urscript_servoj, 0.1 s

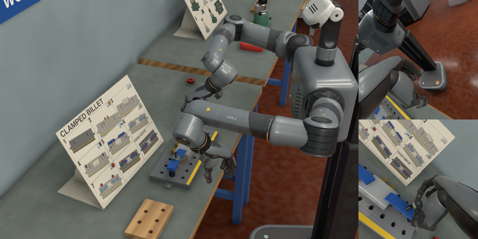R joints 80 56 -67 118 -122 93 -89, 486 -48 977, 0 0 -100, 97 -24 0, 11, tips 17 27 108, 25 64 110, 6 45 65, -13 42 58. L joints 98 97 -93 107 139 -105 -119, 411 361 1034, 1 0 -100, 86 51 1, 50, tips 16 -13 124, 27 -80 125, 6 -80 124, -16 -80 121. Torso joints 617. Camera 483 1518 2025, 3 -83 -56, -100 -4 -1
servoj([1.3974, 0.9694, -1.1622, 2.0552, -2.1363, 1.6272, -1.5607]) # right
rq_move(226) # right
set_thumb([0.017, 0.027, 0.108]) # right
set_index([0.025, 0.064, 0.110]) # right
set_middle([0.006, 0.045, 0.065]) # right
set_ring([-0.013, 0.042, 0.058]) # right
servoj([1.7116, 1.6979, -1.6254, 1.8679, 2.4347, -1.8380, -2.0786]) # left
rq_move(121) # left
set_thumb([0.016, -0.013, 0.124]) # left
set_index([0.027, -0.080, 0.125]) # left
set_middle([0.006, -0.080, 0.124]) # left
set_ring([-0.016, -0.080, 0.121]) # left
set_torso([0.617])

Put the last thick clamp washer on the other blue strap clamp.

servoj([1.3834, 0.9541, -1.1822, 2.0550, -2.1632, 1.6163, -1.5462]) # right
rq_move(255) # right
set_thumb([0.018, 0.029, 0.106]) # right
set_index([0.025, 0.059, 0.108]) # right
set_ring([-0.013, 0.041, 0.058]) # right
servoj([1.7121, 1.6988, -1.6251, 1.8697, 2.4356, -1.8375, -2.0775]) # left
set_index([0.027, -0.079, 0.125]) # left
set_ring([-0.015, -0.080, 0.121]) # left
